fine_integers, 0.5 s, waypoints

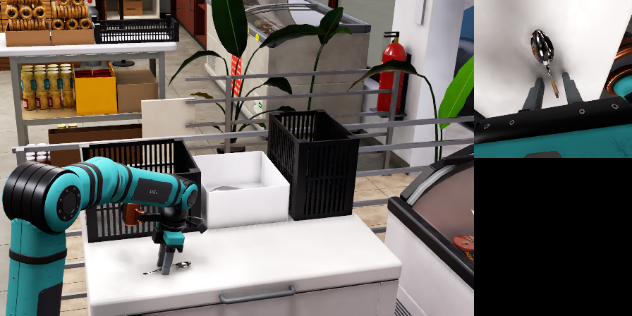R 669 86 795, -15 13 -98, -62 -78 0, 34. Camera -586 -835 1756, 81 45 -38, 50 -87 3
66876,8628,79549,-28876,10120,2883,3433

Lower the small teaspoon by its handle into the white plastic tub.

66865,8634,79514,-28874,10120,2890,633
